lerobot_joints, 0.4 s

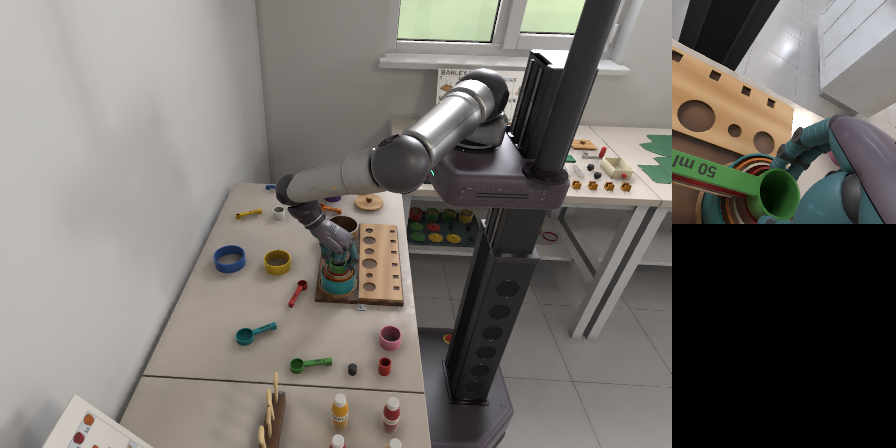R joints -56 93 -58 95 -99 -92 -22, 366 104 94, 0 -1 -100, -96 27 0, 36, tips 15 21 124, 25 71 126, 7 72 125, -11 42 56, -22 41 51. Torso joints 890. Base. Camera 348 966 845, 2 -81 -59, -100 -4 2
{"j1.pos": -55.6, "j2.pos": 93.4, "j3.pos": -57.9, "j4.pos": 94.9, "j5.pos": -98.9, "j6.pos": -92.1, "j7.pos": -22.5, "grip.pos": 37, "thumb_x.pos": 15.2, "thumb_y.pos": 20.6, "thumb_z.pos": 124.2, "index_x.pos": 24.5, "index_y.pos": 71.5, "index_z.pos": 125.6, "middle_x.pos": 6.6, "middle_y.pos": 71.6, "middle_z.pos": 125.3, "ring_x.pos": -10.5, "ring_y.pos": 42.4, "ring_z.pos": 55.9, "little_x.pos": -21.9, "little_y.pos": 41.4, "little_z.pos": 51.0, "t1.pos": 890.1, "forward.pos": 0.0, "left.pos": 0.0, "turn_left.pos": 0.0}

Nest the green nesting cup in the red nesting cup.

{"j1.pos": -55.9, "j2.pos": 93.7, "j3.pos": -57.7, "j4.pos": 94.8, "j5.pos": -98.7, "j6.pos": -91.6, "j7.pos": -23.0, "grip.pos": 22, "thumb_x.pos": 16.2, "thumb_y.pos": 29.6, "thumb_z.pos": 122.2, "index_x.pos": 23.0, "index_y.pos": 66.0, "index_z.pos": 124.1, "middle_x.pos": 6.6, "middle_y.pos": 67.6, "middle_z.pos": 123.8, "ring_x.pos": -10.8, "ring_y.pos": 42.7, "ring_z.pos": 55.5, "little_x.pos": -21.2, "little_y.pos": 40.9, "little_z.pos": 51.8, "t1.pos": 890.1, "forward.pos": -0.1, "left.pos": 0.1, "turn_left.pos": 0.0}
